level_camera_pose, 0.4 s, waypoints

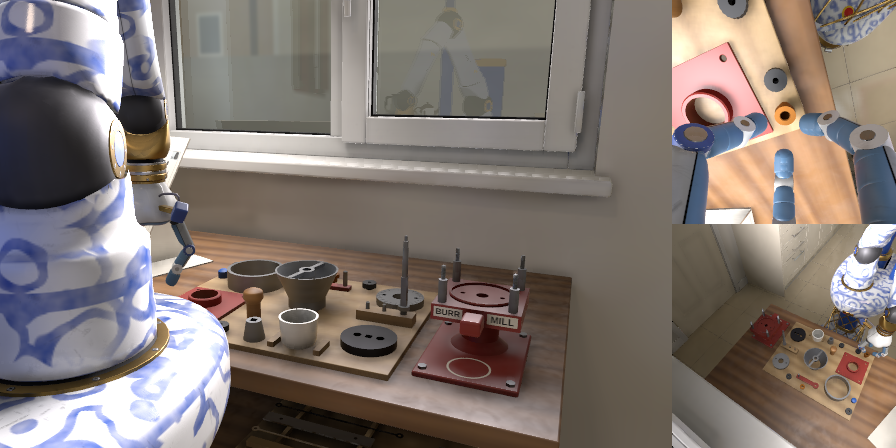R -276 274 802, 0 100 -1, -96 0 -28, 32, tips 0 -25 146, 21 12 146, -21 12 146. Camera 352, 0 23 97, 100 0 0
R431569450500600499404500472032t500500500i500500500m500500500

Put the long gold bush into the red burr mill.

R431569451500600499404500473035i502501500m498501500
